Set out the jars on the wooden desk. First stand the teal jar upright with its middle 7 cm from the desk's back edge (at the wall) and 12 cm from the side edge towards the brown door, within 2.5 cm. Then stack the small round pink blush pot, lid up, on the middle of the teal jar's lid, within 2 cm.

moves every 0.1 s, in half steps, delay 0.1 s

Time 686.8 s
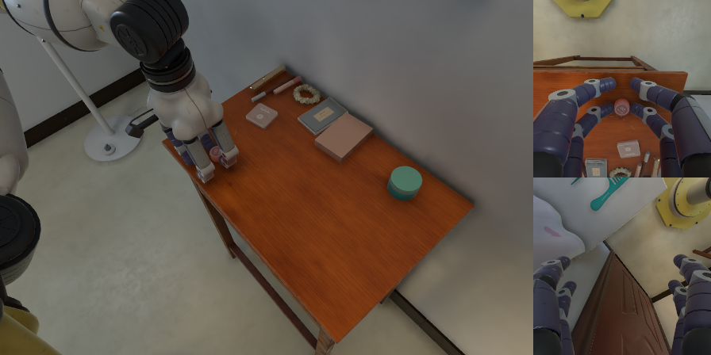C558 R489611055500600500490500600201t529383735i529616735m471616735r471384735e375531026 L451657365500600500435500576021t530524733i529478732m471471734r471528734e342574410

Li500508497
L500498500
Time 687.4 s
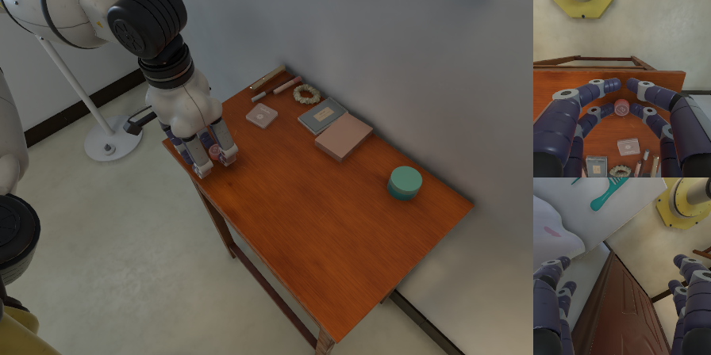C558 R489611055500600500490500600201t529383735i529616735m471616735r471384735e375531026 L451653365500600500435500576008t530519731i529485730m471472734r471528734e342574411

L500472500
hold
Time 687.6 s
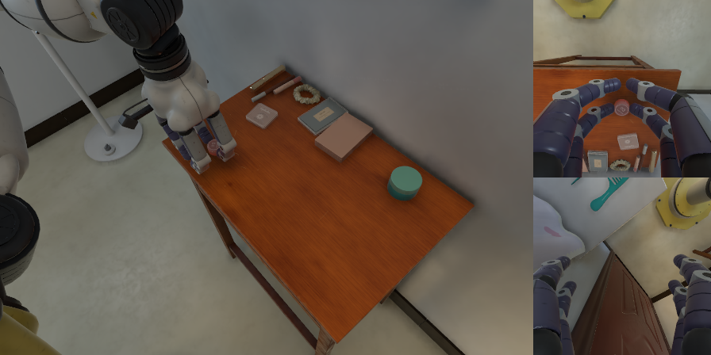C558 R489611055500600500490500600201t529383735i529616735m471616735r471384735e375531026 L451649365501600500435500576008t530519731i529485730m471472734r471528734e342574411

hold
hold
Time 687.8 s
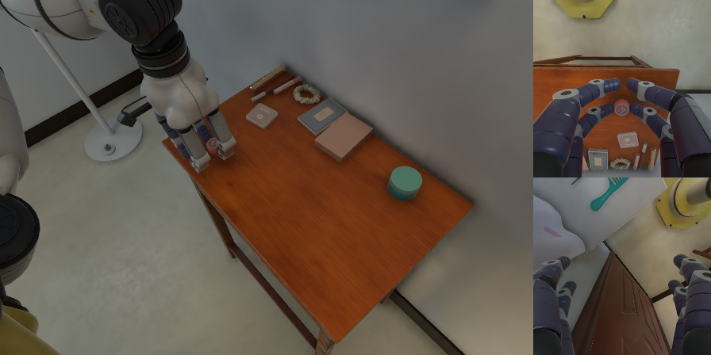C558 R489611055500600500490500600201t529383735i529616735m471616735r471384735e375531026 L451650366500600500435500576008t530519731i529485730m471472734r471528734e342574411

hold
hold
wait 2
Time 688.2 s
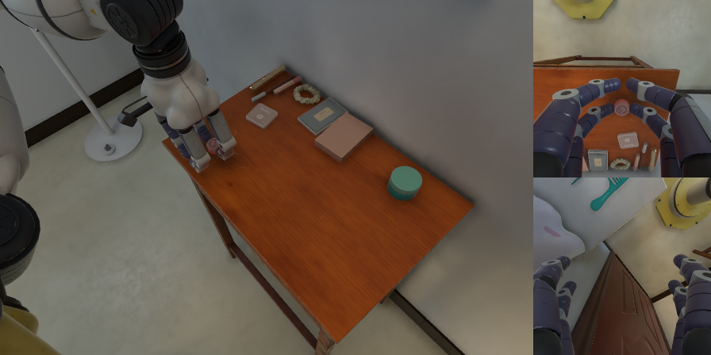C558 R489611055500600500490500600201t529383735i529616735m471616735r471384735e375531026 L451649366500600500435500576008t530519731i529485730m471472734r471528734e342574411

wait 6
L521498494
L543496489
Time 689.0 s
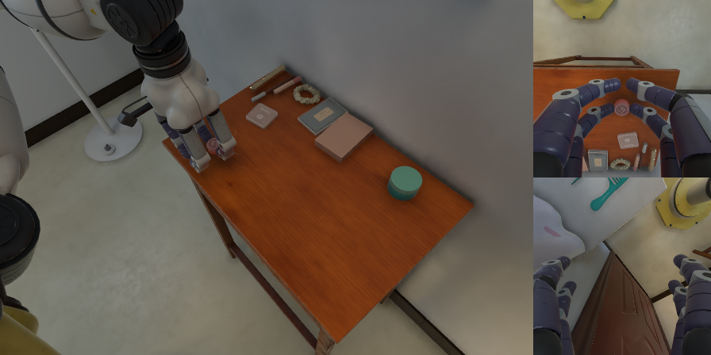C558 R489611055500600500490500600201t529383735i529616735m471616735r471384735e375531026 L452649365500600500435500576008t530519731i529485729m471472734r471528734e344575412

L563494486e598546543
L566492483e613570548
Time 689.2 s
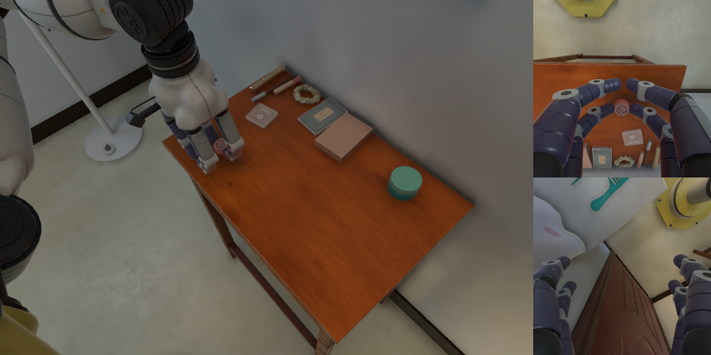C558 R489611055500600500490500600201t529383735i529616735m471616735r471384735e375531026 L458649364500600500435500576008t530519731i529485729m471472734r471528734e354579416

L552494485
L533498491
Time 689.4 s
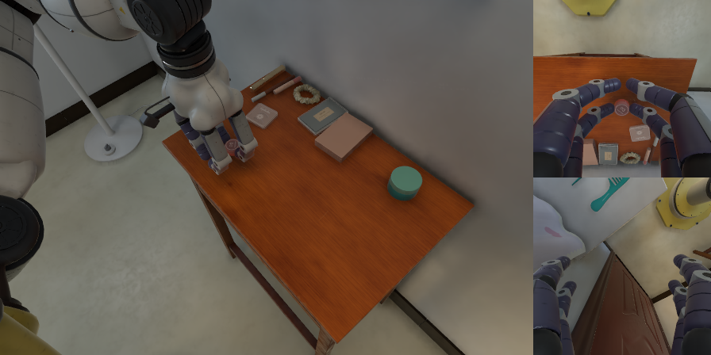C558 R489611055500600500490500600201t529383735i529616735m471616735r471384735e375531026 L464648362500600500435500576008t530519731i529485729m471472734r471528734e364586420

L519500495
L515498495
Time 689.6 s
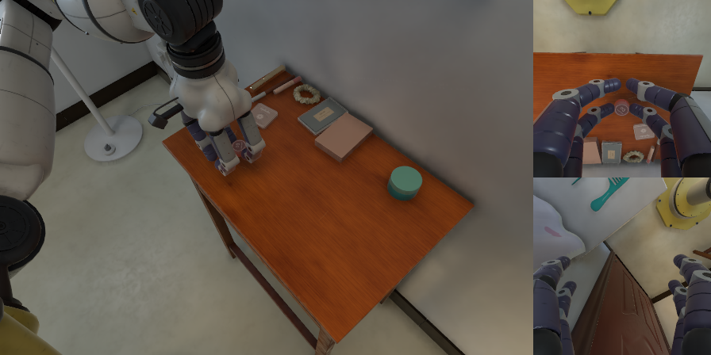C558 R489611055500600500490500600201t529383735i529616735m471616735r471384735e375531026 L466647362500600500435500576008t530519731i529485729m471472734r471528734e369590422

L515498495
L515498495
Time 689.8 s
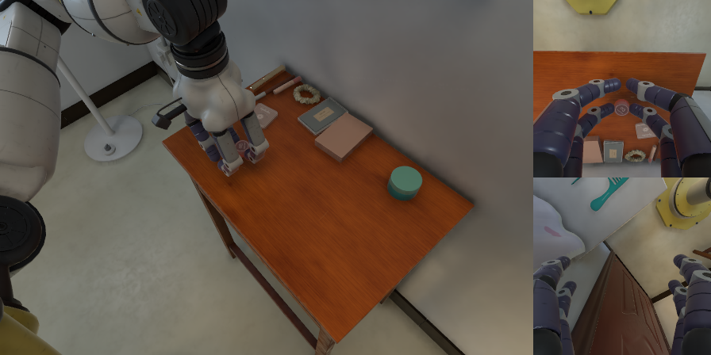C558 R489611055500600500490500600201t529383735i529616735m471616735r471384735e375531026 L468647361500600500435500576008t530519731i529485729m471472734r471528734e372593423

L516500497
L514502500e523516504
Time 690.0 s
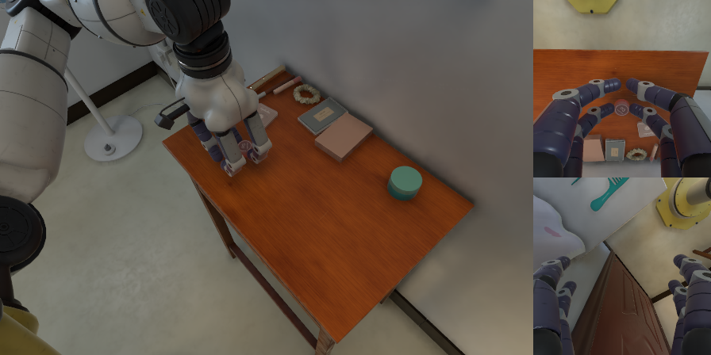C558 R489611055500600500490500600201t529383735i529616735m471616735r471384735e375531026 L470647361500600500435500576008t530519731i529485729m471472734r471528734e376598424

L512500500498498500500e499466494
L513498496e490438489
